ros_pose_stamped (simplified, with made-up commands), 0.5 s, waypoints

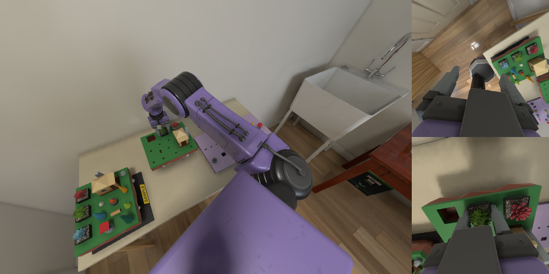R 629 -239 106, 0 0 -100, -28 -96 0, 48. L 400 390 341, 0 0 -100, 50 -87 0, 94. Base. Head -45 53. Camera 102 -53 718, 42 -43 -80, -71 -70 0
right_pose: {position: {x: 0.6290, y: -0.2388, z: 0.1057}, orientation: {x: -0.990, y: 0.141, z: -0.002, w: 0.000}}
right_gripper: {position: 0.0478}
left_pose: {position: {x: 0.4004, y: 0.3896, z: 0.3415}, orientation: {x: -0.966, y: -0.257, z: -0.001, w: 0.001}}
left_gripper: {position: 0.0940}
base: {forward: 0.0000, left: 0.0000, turn_left: 0.000}
head: {pan: -0.792, tilt: 0.924}

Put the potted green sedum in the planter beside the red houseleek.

right_pose: {position: {x: 0.6291, y: -0.2387, z: 0.1035}, orientation: {x: -0.991, y: 0.137, z: -0.003, w: 0.001}}
right_gripper: {position: 0.0627}
left_pose: {position: {x: 0.4002, y: 0.3896, z: 0.3415}, orientation: {x: -0.966, y: -0.257, z: -0.001, w: 0.001}}
